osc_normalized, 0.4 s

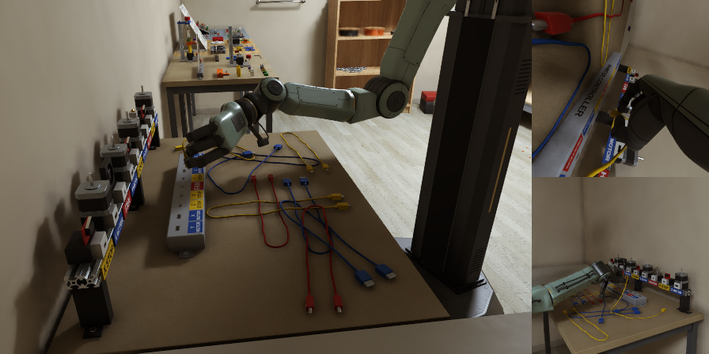R 804 48 82, 90 -23 -37, 29 95 9, 0, tips 23 42 129, 28 68 131, 8 54 76, -14 52 67. Base. Camera 979 885 434, -37 -82 -43, -91 41 -1

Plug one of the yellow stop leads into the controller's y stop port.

[0.048, -0.009, -0.073, -0.031, -0.010, 0.028, 1.00, -0.017, -0.052, 0.029, -0.008, 0.046, 0.037, 0.000, 0.000, 0.000, 0.000, 0.000, 0.000, 0.000, 0.000, 0.000]
